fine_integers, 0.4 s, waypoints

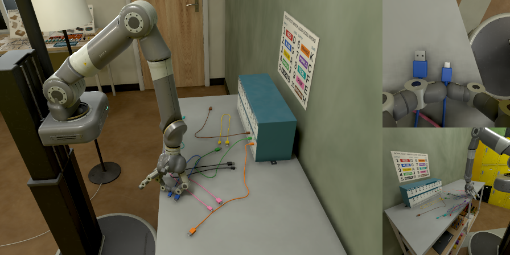R 415 -141 5, -11 -23 -97, -93 37 1, 0, tips 0 -12 158, 30 121 159, 0 9 160, -30 121 160. Base. Camera 510 -1015 893, 0 83 -55, 100 -4 -5
41522,-14077,454,16322,-24160,1940,0,0,-1154,15752,3034,12134,15941,0,898,16021,-3034,12142,15956,0,0,0

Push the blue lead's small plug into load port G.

41462,-14056,1682,16335,-24135,1925,0,0,-51,15092,3034,10861,16865,0,-988,14870,-3034,10883,16864,2,0,-1
